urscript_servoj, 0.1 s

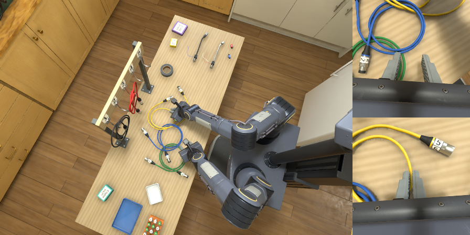R joints -60 76 -61 100 77 16 153, 575 -68 20, 56 -11 -82, -18 -98 1, 5. L joints -10 24 -2 130 56 0 89, 431 101 80, 44 -34 -83, -62 -78 0, 38. Torso joints 477. Base. Camera 403 282 1222, 11 -26 -96, -93 -37 -1
servoj([-1.0511, 1.3210, -1.0572, 1.7451, 1.3392, 0.2847, 2.6700]) # right
rq_move(244) # right
servoj([-0.1671, 0.4189, -0.0391, 2.2712, 0.9705, -0.0060, 1.5539]) # left
rq_move(168) # left
set_torso([0.477])
set_base([0.000, 0.000, 0.0000])

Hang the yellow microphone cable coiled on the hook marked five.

servoj([-0.9625, 1.1811, -0.9230, 1.7817, 1.4932, 0.1712, 2.3083]) # right
rq_move(254) # right
servoj([-0.1562, 0.4203, -0.0279, 2.2720, 0.9694, -0.0102, 1.5524]) # left
set_torso([0.478])
set_base([0.000, 0.000, 0.0004])
